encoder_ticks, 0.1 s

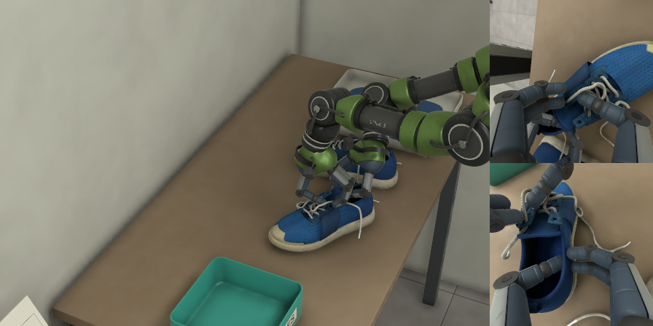R joints -14 11 52 57 -78 12, 498 38 54, 38 55 -74, 82 -57 0, 1, tips 0 -14 127, 12 3 127, -12 6 128. L joints -18 13 68 -16 -70 -154, 484 119 86, -41 11 -91, 91 16 -39, 15, tips 0 17 129, 12 -16 130, -12 -15 131. Torso joints 822. Base. Camera 23 1438 1213, 37 -72 -59, -89 -45 -1
1891,2178,2645,2698,1163,2188,1,0,-14,127,12,3,127,-12,6,128,1847,2194,2824,1868,1255,297,15,0,17,129,12,-16,130,-12,-15,131,822,0,0,2048

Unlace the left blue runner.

1892,2184,2622,2701,1173,2172,0,0,0,118,12,-5,124,-12,-4,124,1847,2195,2822,1868,1255,297,6,0,13,130,12,-12,131,-12,-11,131,822,0,0,2048
